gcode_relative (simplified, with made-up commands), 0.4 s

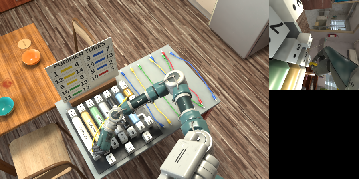R 487 -16 875, 56 54 -63, -67 74 4, 0, tips 13 38 123, 16 59 125, 7 45 63, -10 43 56, -22 42 51. Base. Camera 132 190 2092, 25 -43 -87, -87 -49 -1

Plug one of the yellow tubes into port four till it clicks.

G91 G1 X1.5 Y-2.2 Z-9.6 A0.4 B0.9 C-0.3 S0.0
M100 (index) 0.7 -1.7 -1.8
